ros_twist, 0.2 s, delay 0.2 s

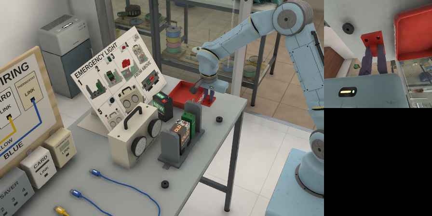R 544 -119 76, 0 1 -100, 100 -1 0, 13. Camera 115 893 928, 42 -65 -64, -86 -51 -4

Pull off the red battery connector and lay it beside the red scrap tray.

twist: {linear: {x: 0.002, y: -0.001, z: -0.071}, angular: {x: 0.00, y: 0.00, z: 0.00}}
gripper: {position: 0.006}
